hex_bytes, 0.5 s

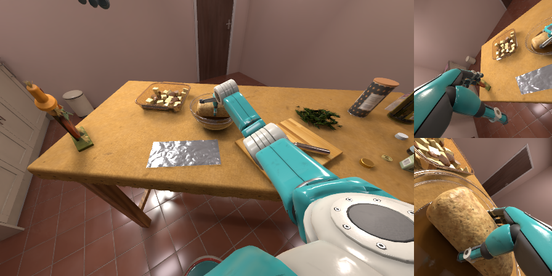R 32 320 493, -9 97 21, -3 -21 98, 63, tips 11 -8 81, 14 65 83, 3 65 83, -8 64 81, -19 62 71. L -118 0 216, 0 100 0, 52 0 -86, 63, tips 10 8 81, 14 -69 82, 3 -70 83, -8 -70 80, -19 -69 68. Camera 405, 0 71 70, 100 0 0

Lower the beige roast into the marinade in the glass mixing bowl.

7E27AA9758008008003C6800800800800800800800800800800800800800800800800804801800800800000800800800800800800800800800800800800800800800
